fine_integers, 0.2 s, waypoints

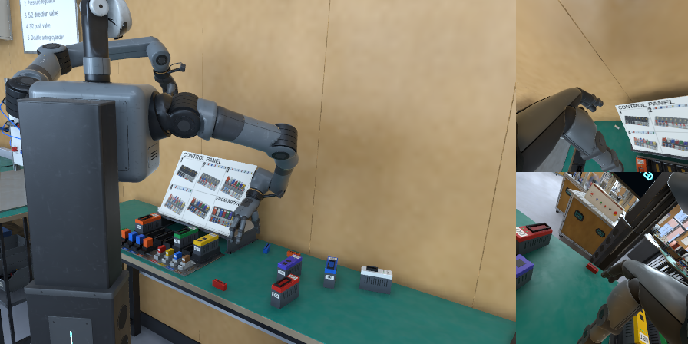R 349 -386 125, -3 1 -100, -82 58 3, 96, tips 20 -20 119, 29 108 123, 6 111 124, -12 33 67. L 605 -52 551, 0 0 -100, -100 0 0, 96, tips 17 13 122, 29 -106 123, 6 -107 125, -18 -107 121. Base. Camera -993 -453 694, 97 2 -24, 4 -100 4
34927,-38647,12472,14333,-27670,-348,9600,2034,-2042,11915,2925,10776,12272,560,11054,12418,-1243,3300,6739,60506,-5203,55138,22210,-22210,-5,9600,1685,1263,12196,2906,-10597,12349,560,-10689,12459,-1799,-10703,12099,0,0,0

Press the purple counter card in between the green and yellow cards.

30912,-48941,12058,14671,-27338,-207,9600,2059,-2116,11876,2998,11206,12072,560,11123,12433,-1282,3346,6675,60503,-5144,55117,22216,-22216,-3,9600,1684,1263,12196,2906,-10597,12349,560,-10689,12459,-1799,-10703,12099,9,0,7
